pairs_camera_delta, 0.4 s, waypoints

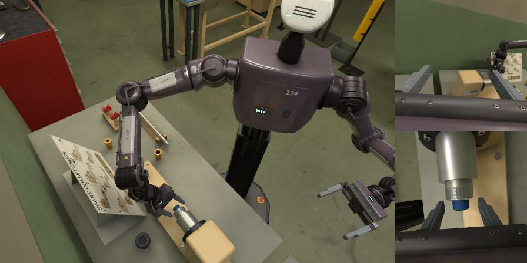R -86 299 1019, 55 51 66, -69 72 1, 60. L 384 233 732, -94 30 -16, -34 -79 51, 110. Base. Camera 1928, 5 -64 -77

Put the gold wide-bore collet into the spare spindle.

R: position x=-53 y=-102 z=+76 rotation rx=-1.4 ry=+5.4 rz=+24.5 | L: position x=+0 y=-1 z=+0 rotation rx=-0.1 ry=+0.0 rz=+0.0
